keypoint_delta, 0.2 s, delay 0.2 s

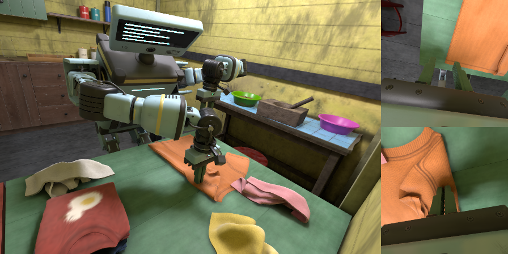R 76 406 493, 1 100 1, -76 1 -65, 4. L 105 292 808, 0 100 0, -76 0 -65, 36. Base. Camera 1203, 5 41 91, 99 -12 0

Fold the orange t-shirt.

R497502498504499504497499498 L500500500
